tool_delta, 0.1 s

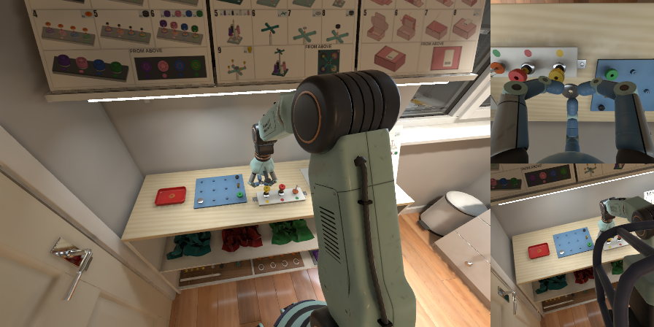R 67 565 501, 1 100 1, -93 0 38, 22, tips 0 -22 133, 15 9 132, -15 9 133. Base. Head -25 42. Camera 666, 0 67 74, 100 0 0

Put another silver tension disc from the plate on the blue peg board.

R524546500499500500485t500503498i496498498m505496497 B500500500
